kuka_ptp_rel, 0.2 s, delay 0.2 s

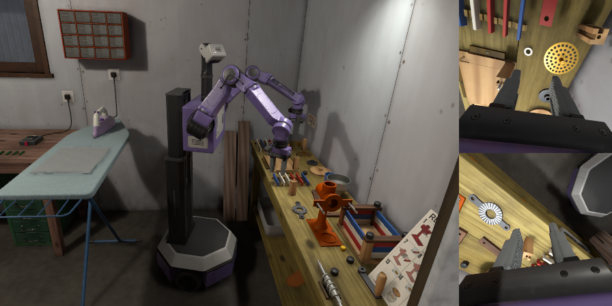R joints 154 -13 -20 111 42 -60 -79, 466 -316 160, 0 0 -100, -91 42 0, 44. L joints 141 25 9 83 -3 -69 -51, 570 327 154, 3 -10 -99, 96 30 -1, 48. Torso joints 659. Base. Camera 436 -1617 760, -14 92 -38, 99 17 4

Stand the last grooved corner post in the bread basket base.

L: PTP_REL {A1 -0.31, A2 -0.75, A3 -1.88, A4 -1.09, A5 1.80, A6 1.31, A7 5.41}
